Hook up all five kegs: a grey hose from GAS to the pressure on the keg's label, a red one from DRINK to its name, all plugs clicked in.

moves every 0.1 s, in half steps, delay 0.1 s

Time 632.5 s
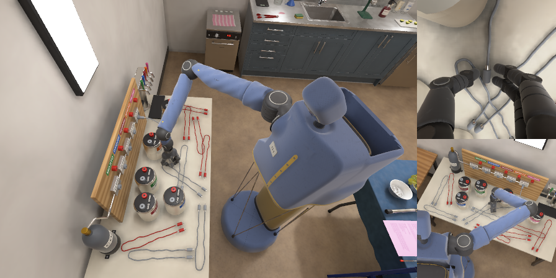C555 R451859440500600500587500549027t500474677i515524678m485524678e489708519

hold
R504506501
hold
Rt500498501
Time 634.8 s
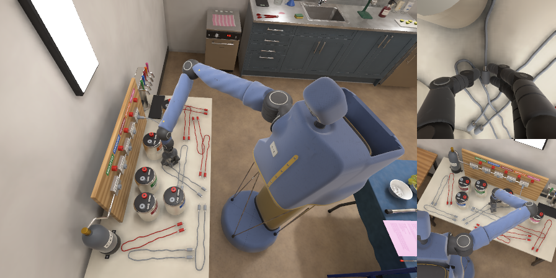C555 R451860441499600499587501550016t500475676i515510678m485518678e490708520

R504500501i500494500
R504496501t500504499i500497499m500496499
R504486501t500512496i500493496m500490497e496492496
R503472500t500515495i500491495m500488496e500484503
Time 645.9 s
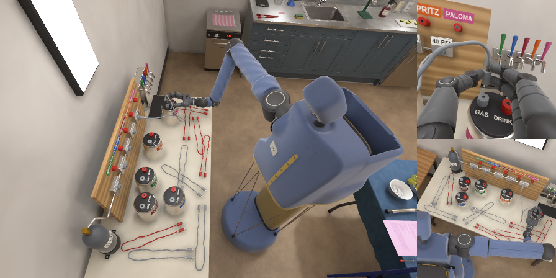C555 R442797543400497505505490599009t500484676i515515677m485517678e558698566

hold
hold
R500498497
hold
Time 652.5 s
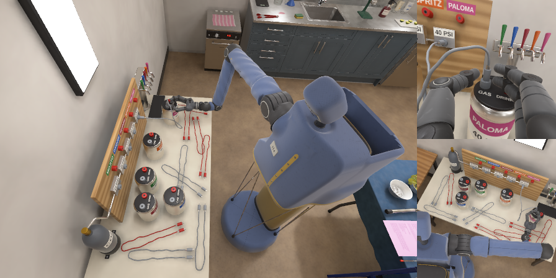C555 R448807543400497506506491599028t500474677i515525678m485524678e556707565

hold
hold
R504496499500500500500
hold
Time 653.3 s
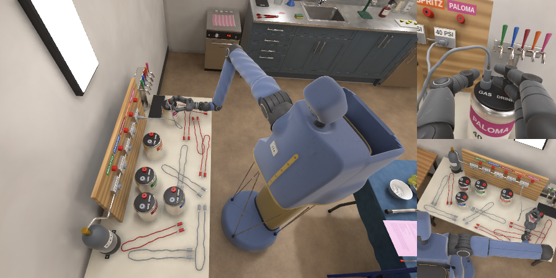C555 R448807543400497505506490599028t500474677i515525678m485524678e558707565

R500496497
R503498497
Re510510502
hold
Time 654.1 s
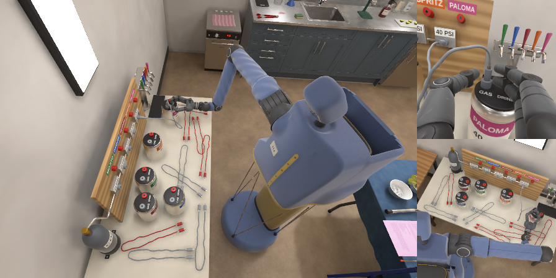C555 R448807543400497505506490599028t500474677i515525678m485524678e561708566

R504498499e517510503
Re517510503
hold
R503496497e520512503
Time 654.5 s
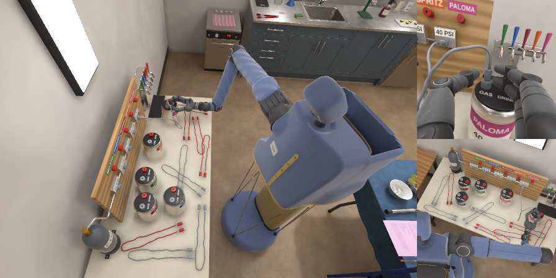C555 R448807543400497506506490599028t500474677i515525678m485524678e563709567

Re523516503
Re527512505
hold
Re525516503
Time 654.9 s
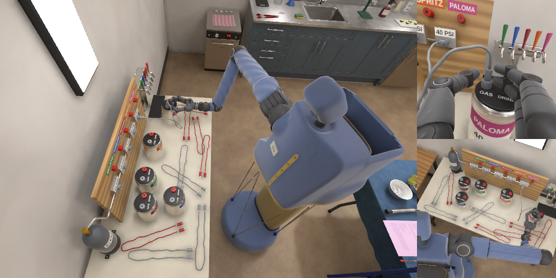C555 R448807543400497506506490599028t500474677i515525678m485524678e566710567

Re532518505
Re535518505
R503494497e534518503
Re537518503
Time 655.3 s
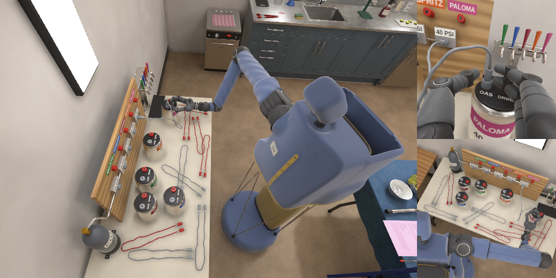C555 R448807543400497506506490599028t500474677i515525678m485524678e571712568

Re542522504
Re541524502
Re542526501
Re545524501
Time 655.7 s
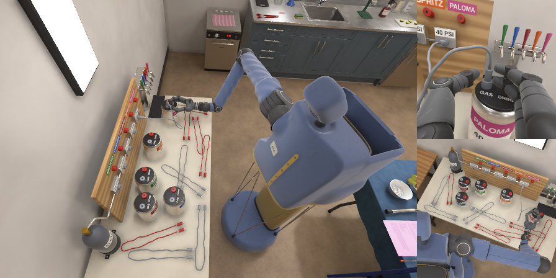C555 R448807543400497506506490599028t500474677i515525678m485524678e579716569

Re547528499
R501496499e545530498
Re544530496
Re545532495
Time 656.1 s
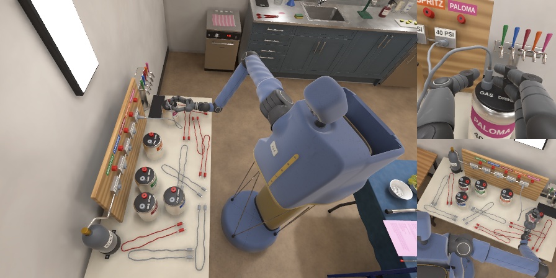C555 R448807543400497506506490599028t500474677i515525678m485524678e588720569

Re545528495
Re544530494
R503494497e544534491
Re545534489
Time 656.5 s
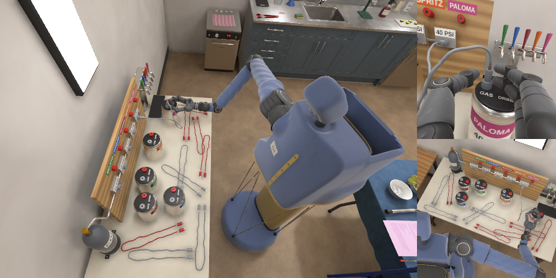C555 R448807543400497506506490599028t500474677i515525678m485524678e598726568

Re541534488
Re538534488
Re540536486
Re540538484
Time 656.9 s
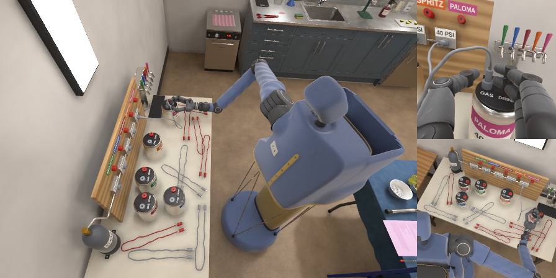C555 R448807543400497506506490599028t500474677i515525678m485524678e607733566

R501496499e538538482
Re536538482
R503496500e534538481
Re533538479
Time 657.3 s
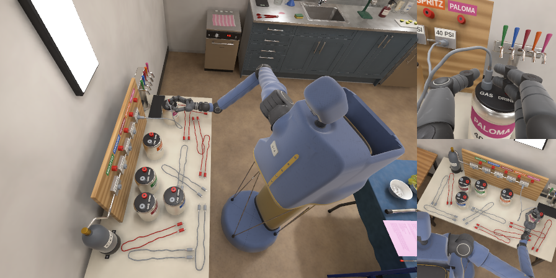C555 R448807543400497506506491599028t500474677i515525678m485524678e616740562

Re531540478
R501498499e530540476
Re529540475
Re527540474
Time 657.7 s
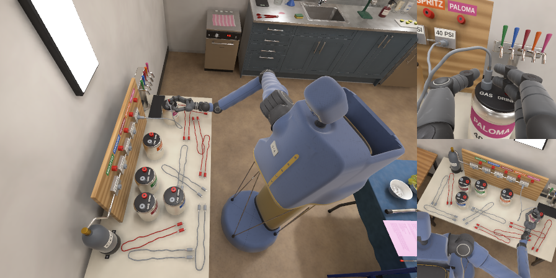C555 R449807543400497506506491599028t500474677i515525678m485524678e623748558

R501496499e527542474
Re524540474
R501496499501498501500e523540472
R501496499e522540471
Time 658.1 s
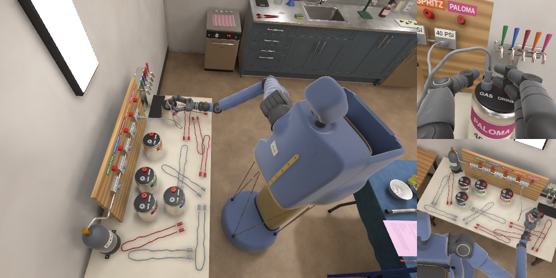C555 R448807543400497506506491599028t500474677i515525678m485524678e630757552

R501498499500500500500e520542469
Re517540469
R501496499e516540468
R513494499e522526473
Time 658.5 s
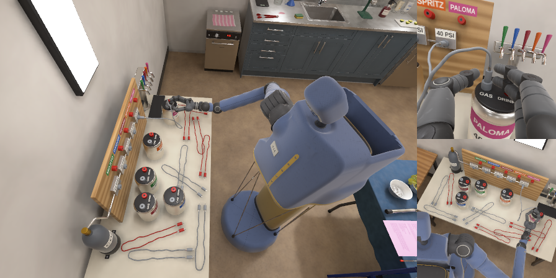C555 R449807543400497505506491599028t500474677i515525678m485524678e635765546

R531490498
R557488495
R575482494e571490479
R593482493e588482473
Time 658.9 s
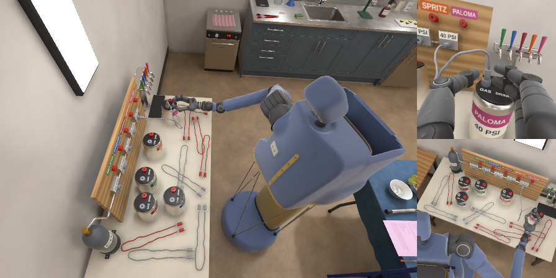C555 R457805542400497505506491599028t500474677i515525678m485524678e643766542

R606478492e594466476
R594478490506492494500e582442493
R557484487517478480500e551422518
R526490481526466469500e522416534
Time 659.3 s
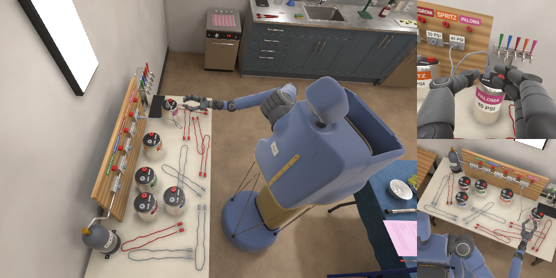C555 R477801540400501502502487599028t500474677i515525678m485524678e662758537

R515496475533460465500e504424538
R512502461539456471500e491444534
R508504445543450481500e475468529
R507512429544446491500e464498521
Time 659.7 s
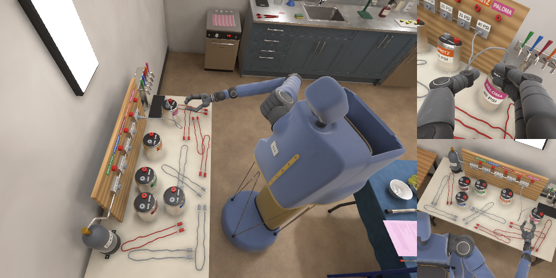C555 R481802534406525477469466589028t500474677i515525678m485524678e666743543

R504520415544442502500e456522515
R500524402544440511500e446538510
R497528397542440518500e438548507
R496530390539440520500e431560503
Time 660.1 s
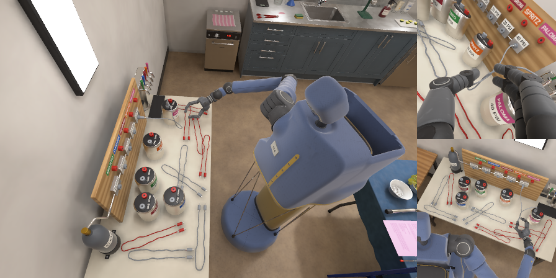C555 R482806515420534450441440555028t500474677i515525678m485524678e659747546

R496532387538440525500e424574496
R496530384536440526500e414552509
R496530384535440527500e400504538
R498528383535440527500e387466559
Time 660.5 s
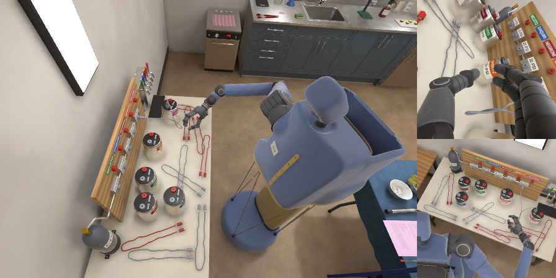C555 R483813490439537430441420509028t500474677i515525678m485524678e646760545

R498528383533440529500
R498526383533440529500
R499526381533438529500
R499524387529442527500
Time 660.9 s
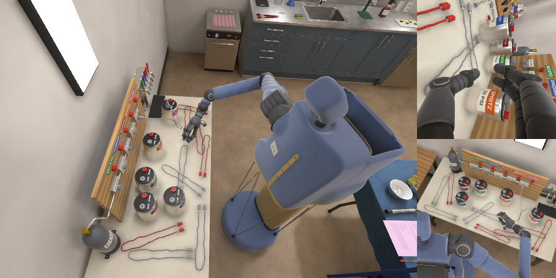C555 R483820466464545419464413467028t500474677i515525678m485524678e623753556

R497520402526448524500
R499518415525454520500
R498512435521464516500
R498506458514474512500e412462507
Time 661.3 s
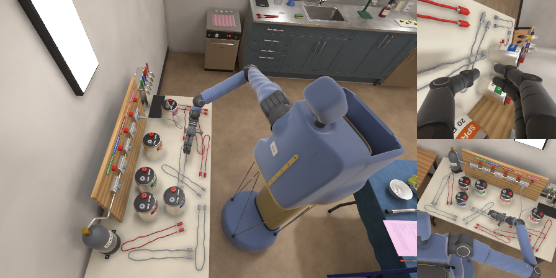C555 R483825445485556419496417444028t500474677i515525678m485524678e592743562

R499504467510480507500e428460506
R499504470510484507500e428458503
R499504470510484507500e432460502
R499502470508484506500e436468498
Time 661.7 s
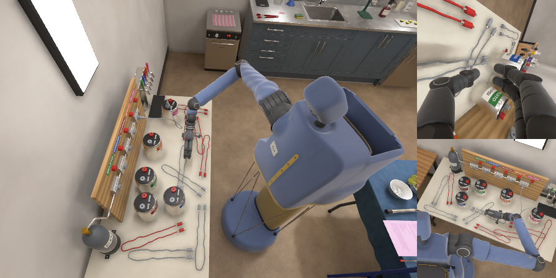C555 R482827438493562422509422438028t500474677i515525678m485524678e575735563

R498502472508484506500e444480493
R499504473510484507500e452498488
R499504473510482507500
R498504472510482507500
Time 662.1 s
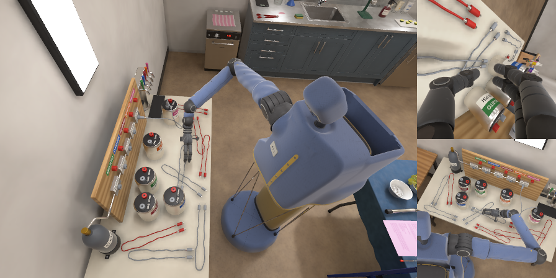C555 R482828432500567426521427435028t500474677i515525678m485524678e563731562

R498504472510482507500
R499504470510482507500
R499504470511482506500
R498506469511482506500
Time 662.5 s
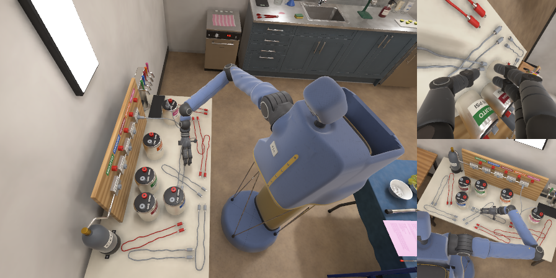C555 R481830426506572431533433434028t500474677i515525678m485524678e556739557

R495506466513480507500
R495508463514476509500
R494508459515474510500
R495508457515472510500
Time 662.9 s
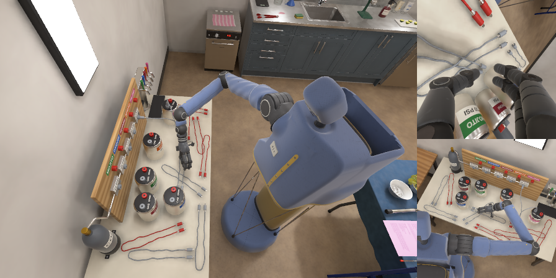C555 R480832419512578439548441434028t500474677i515525678m485524678e547749549

R495510455518470510500
R494512450521466513500
R491514448522462517500
R491516450522464517500
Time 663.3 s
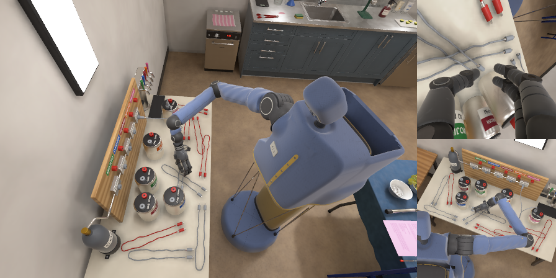C555 R478835410517586453567455441028t500474677i515525678m485524678e533760536

R494514456521466516500e425510434
R496514462520468514500e423482449
R495512466518470516500e421466456
R498516466518470516500e424464456
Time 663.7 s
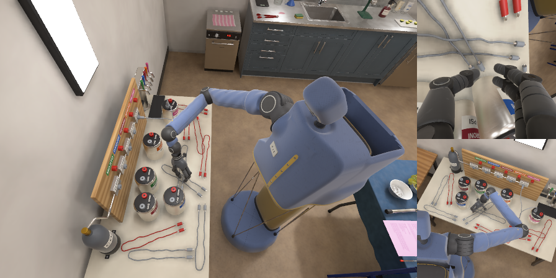C555 R476839401516594470585471455028t500474677i515525678m485524678e517762521

R498518469518468516500e424460451
R498520472520466517500e426460446
R499522473521464519500e426460441
R500526477524460522500e425458431
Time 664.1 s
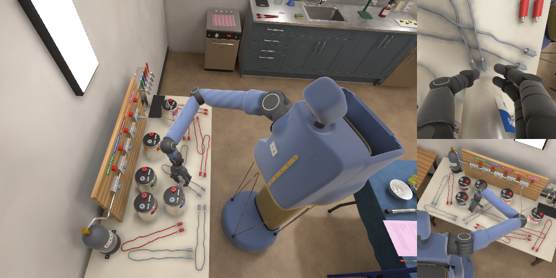C555 R475844395509599486596488475028t500474677i515525678m485524678e501754511

R502526482522462520500e433460434
R502514490514476512500e461476460
R503502497
hold
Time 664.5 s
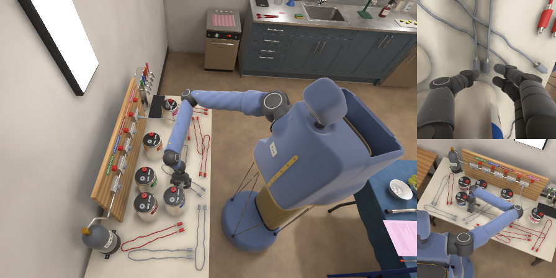C555 R474849393500600500600500496028t500474677i515525678m485524678e488747498

hold
hold
hold
R503498497
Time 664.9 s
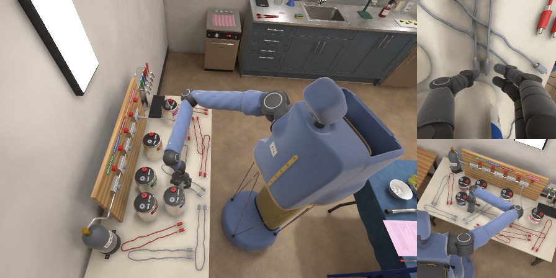C555 R475849393500600500600500495028t500474677i515525678m485524678e488747498

hold
hold
R508510503e497488503
R514524506500498500500e493478504
R514530506e491476506
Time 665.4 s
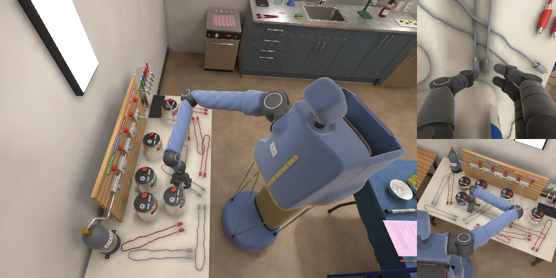C555 R475850393500600500600500495028t500474677i515525678m485524678e487746498

R513528507e493478504
R508526506500500500500e494484503
R504524501e496490499
R499522499e496494496
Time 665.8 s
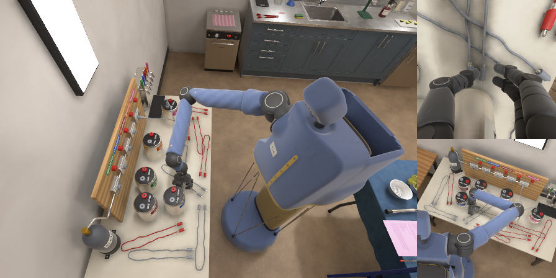C555 R477857395500600500600500496028t500474677i515525678m485524678e485742498

R494516497e494492497
R497510500e497494500
Ri500499500
Ri500498500
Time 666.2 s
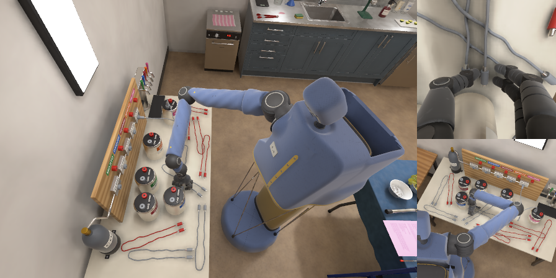C555 R476860395500600500600500496028t500474677i515526678m485524678e484740497

hold
Rt500504500i500500501m500496500
Rt500505500i500501500m500495500
Rt500505500
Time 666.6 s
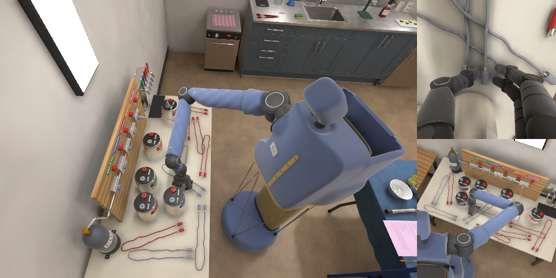C555 R476860395501600500600499496025t500476677i515526678m485523678e483740496

Rt500505500m500495500
Rt500505500i500502501m500495500
Rt500501500m500499500
Rt500509496i500494499m500493497
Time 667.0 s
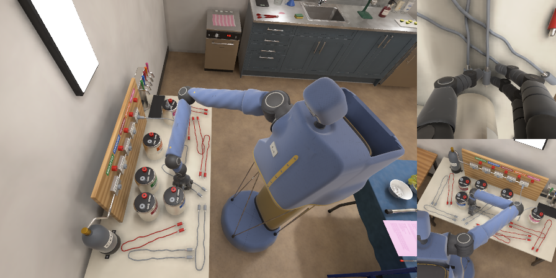C555 R476860395501600500600499496019t500481677i515527677m485519679e483740496

Rt500519492i500486497m500485494
Rt500526487i500480494m500479491
R501504499t500522489
R501506499
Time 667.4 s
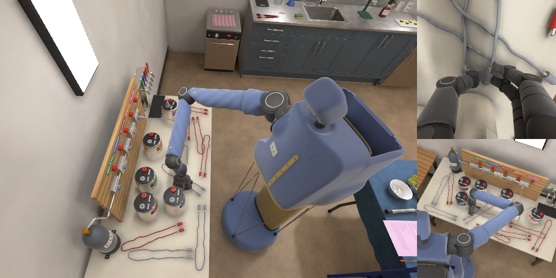C555 R476860395501600500600499496009t500488674i515520676m485519678e484740496

hold
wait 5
R501502499
R501500499
R501498499
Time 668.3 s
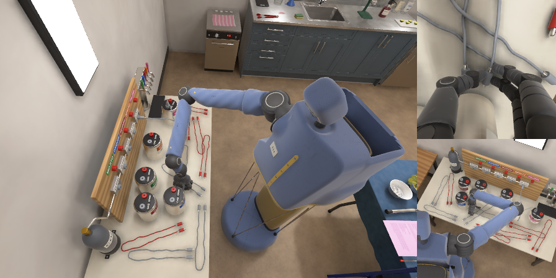C555 R476861395501600500600499496009t500488674i515520675m485519678e484740497

R501492499
R501482499
R501468499e490470504
R501452499e480448500
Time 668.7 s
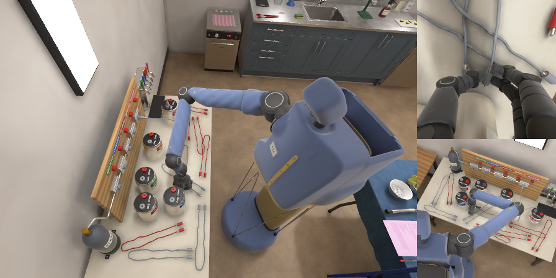C555 R476859395500600500600500496009t500488674i515519675m485519678e484739497

R501442499e479440501
R503460500e487460501
hold
R503498500
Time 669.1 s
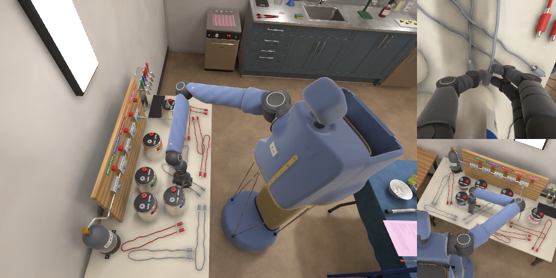C555 R476850395499600500600501496009t500488674i515519675m485519678e480729497

hold
hold
hold
hold
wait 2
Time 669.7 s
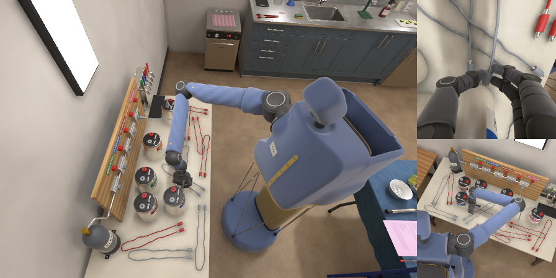C555 R476850395500600500600500496009t500488674i515519675m485519678e480729497

R476504507
R452510513
R439512517
R440510516
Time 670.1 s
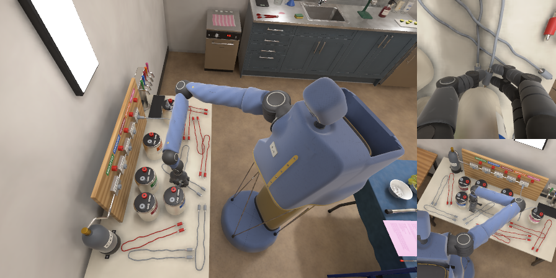C555 R469852397500600500600500496009t500488674i515519675m485519678e480729497

R440510516
R445512515
R466518508
R489522503
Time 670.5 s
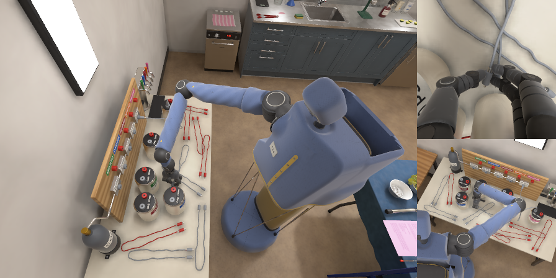C555 R457855400501600500600499496009t500488674i515519675m485519678e480729498

R501520499e500506497
R503512500
hold
R504500499
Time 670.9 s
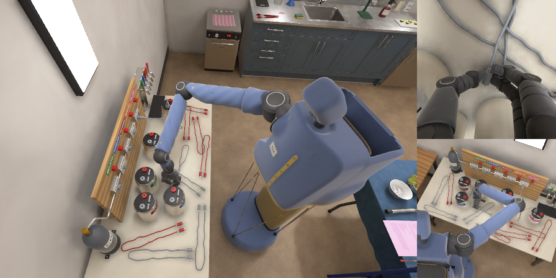C555 R456859400500600500600500496009t500488674i515519675m485519678e480730497

hold
hold
hold
hold
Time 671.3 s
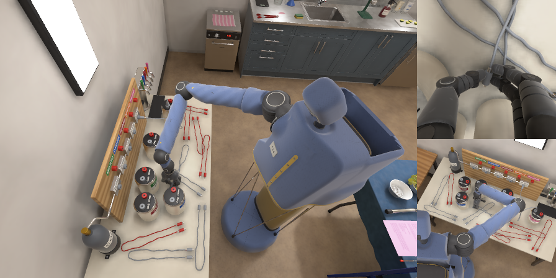C555 R456859400500600500600500496009t500488674i515519675m485519678e480730497

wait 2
Rt500520490i500487496
Rt500513494i500491498m500485494
Rt500498499i500499501m500496498
Rt500488502i500504502m500505500
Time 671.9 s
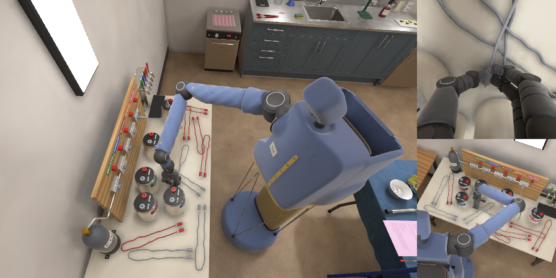C555 R456859400500600500600500496009t500487675i515519676m485519678e480730497

Rt500488502i500505502m500506500
Rt500489502i500505502m500507501
Rt500496501i500502501m500503501
Ri500501500
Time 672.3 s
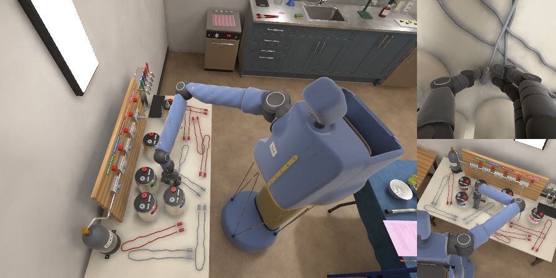C555 R456859400500600500600500496026t500475677i515523678m485523678e480730497

Rt500501500m500501500
hold
hold
hold
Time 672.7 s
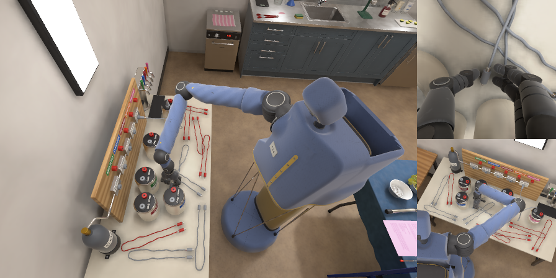C555 R456859400500600500600500496028t500474677i515524678m485524678e480730497

hold
R501498496
hold
R501502496
